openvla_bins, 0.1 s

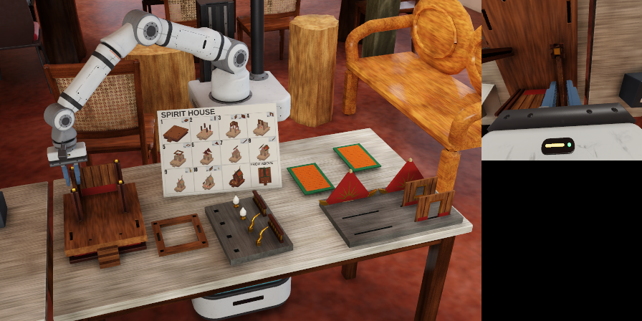R -528 63 1718, 2 85 52, -96 17 -24, 19. Base. Camera 1105, -2 -85 -52

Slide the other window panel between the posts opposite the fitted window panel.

129 118 123 128 131 130 45 128 128 128
